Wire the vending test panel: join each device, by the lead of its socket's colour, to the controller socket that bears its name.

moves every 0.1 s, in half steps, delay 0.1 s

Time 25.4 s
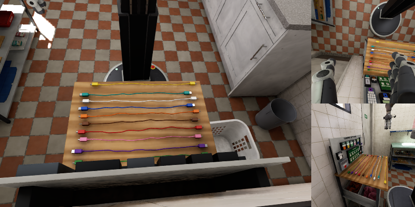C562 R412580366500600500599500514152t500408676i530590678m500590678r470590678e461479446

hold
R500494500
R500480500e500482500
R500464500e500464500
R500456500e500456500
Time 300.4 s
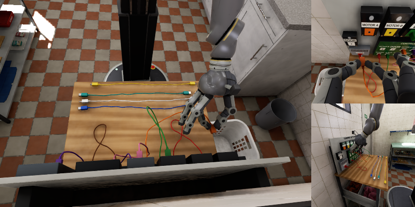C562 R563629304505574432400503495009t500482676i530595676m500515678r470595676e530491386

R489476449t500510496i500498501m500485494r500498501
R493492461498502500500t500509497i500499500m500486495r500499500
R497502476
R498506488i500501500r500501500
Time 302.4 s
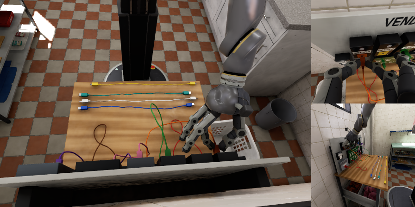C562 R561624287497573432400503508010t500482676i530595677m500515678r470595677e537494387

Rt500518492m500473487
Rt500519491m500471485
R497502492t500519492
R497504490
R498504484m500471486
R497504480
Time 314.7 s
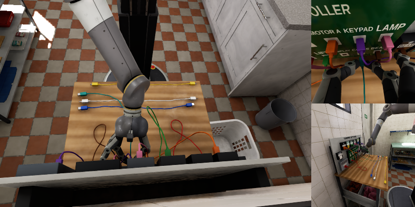C562 R498671284499573432400504506011t500479676i530595676m500513677r470595677e461537369

R501500490t500516494m500478490
R501498490t500517493m500475488
R501498490t500519492m500473486
R499500490
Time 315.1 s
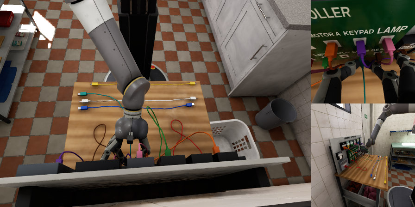C562 R498671283499573432400504506010t500480676i530595676m500513677r470595677e462537368

hold
hold
R501500490
R500500486
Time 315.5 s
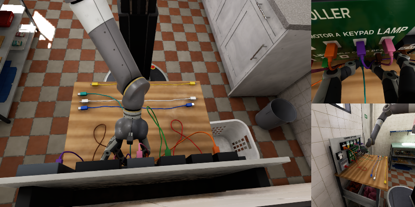C562 R498671282499573432400504506009t500480675i530595676m500513677r470595677e462537368

R499502480
R501502476
R499500476
R499500476
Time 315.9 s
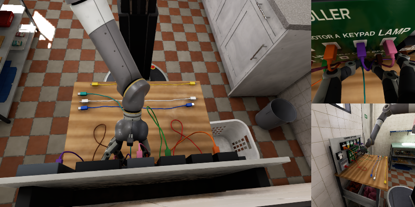C562 R498671281499573432400504506009t500480675i530595676m500513677r470595677e463538368

hold
hold
hold
R498500488t500527487i500502499m500460476r500502499
R499500494t500531484m500454470
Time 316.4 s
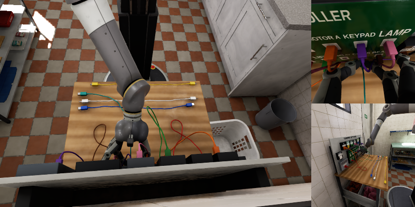C562 R498671281499573432400504506009t500480675i530595676m500513677r470595677e463538367

R501500496t500524489i500509496m500465480r500509495
Rt500508497i500520489m500489495r500517491
Rt500497501i500523486m500507501r500521487
R499500494t500495501i500521485m500510501r500517488
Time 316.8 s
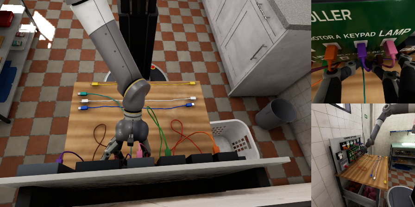C562 R498671281499573431400504506009t500480675i530604672m500513677r470603673e463538367

Rt500494501m500510501r500509493
Rt500495501m500508501r500507494
Rt500496501m500505501r500506495
R500500500r500505496
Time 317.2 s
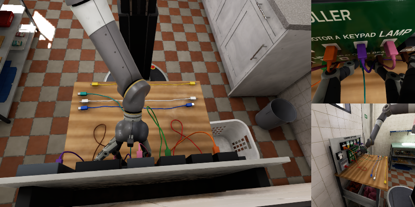C562 R498671281499573431400504506024t500476676i530624658m500523678r470617663e463538367

R499506504503500504500r500505496
R497510508503498506500t500499500m500501500
R499508508501498504500m500500499r500505496
R501504504500500502500t500501500m500498500
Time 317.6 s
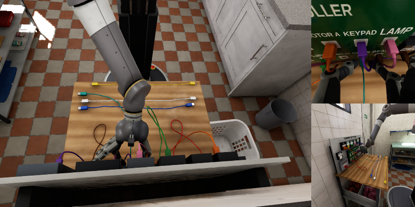C562 R498672282498573432400501505028t500474676i530624657m500525678r470622660e464538367

Rt500502500m500497500
R500500500t500505499m500496500
Rt500506500m500495500
Rt500506500m500495500
